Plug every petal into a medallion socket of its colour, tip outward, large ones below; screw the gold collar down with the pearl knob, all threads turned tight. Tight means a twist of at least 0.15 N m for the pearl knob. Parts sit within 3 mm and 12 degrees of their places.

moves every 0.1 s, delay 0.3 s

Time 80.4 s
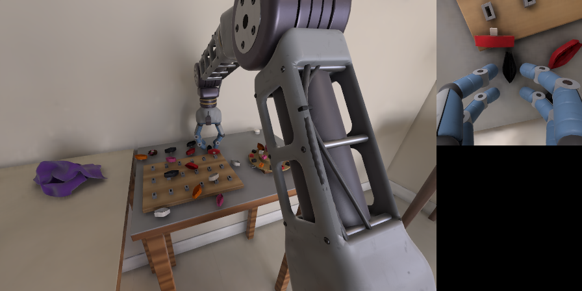C528 R492582406500600500400500495028t519478647i518522647m482522647r482478647e519494319 E481528

Rt500503500i500498500m500497500r500502500
Rt500506500i500494500m500494500r500505500
Rt500506500
Rt500506500i500494500m500494500r500505500
Rt500506500i500494500m500494500r500505500
R500499500t500501499i500499499m500494499r500505500
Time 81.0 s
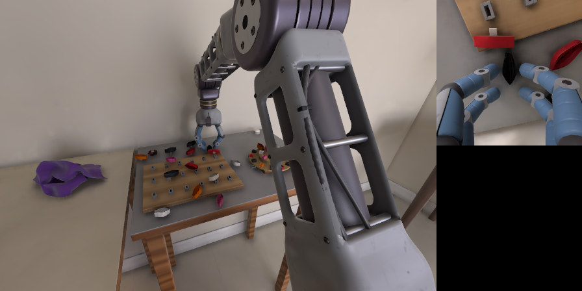C528 R491582406500600500400500495019t519483647i518518647m482518647r482482647e519494319 E481528

R501491500i500499499m500495500r500505500
R504482499500498500500t500504499i500496499m500499500r500501500
R516476496500490500500t500513495i500483494m500487494r500512494
R530476493500482500500t500522490i500471486m500476486r500524487
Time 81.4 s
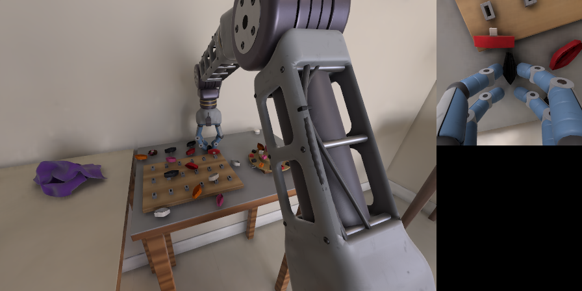C528 R492581406500600500400500495017t519485647i518518647m482512647r482487647e519494319 E481528

R545485489500474500500t500526486i500463479m500470481r500530482
R554495486499468500500t500524488i500464480m500476485r500524486
R558500484499465499500i500465481m500477486r500522487
R556500484499466499500
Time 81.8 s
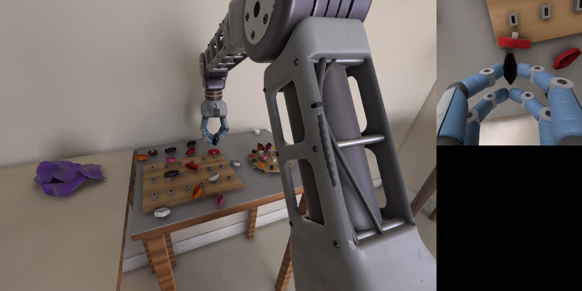C528 R503572403500600500404500471013t519488646i518516647m482505643r482494643e525489313 E481528

R544501487499473499500t500522489i500466482m500478487
R529504491500482499500i500467482r500521488
R514507496500491499500
R505508499i500467483m500479488
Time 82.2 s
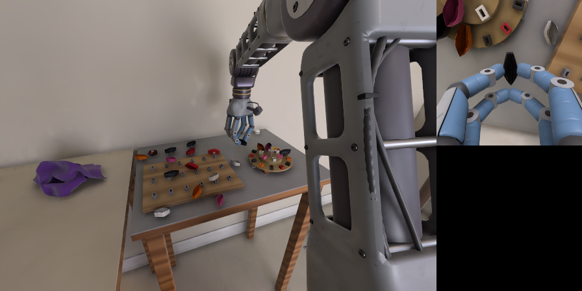C528 R526572396500600499428499431012t519488646i518516647m482504643r482494643e533485306 E481528

R500506500
R500502500500500500500
hold
hold
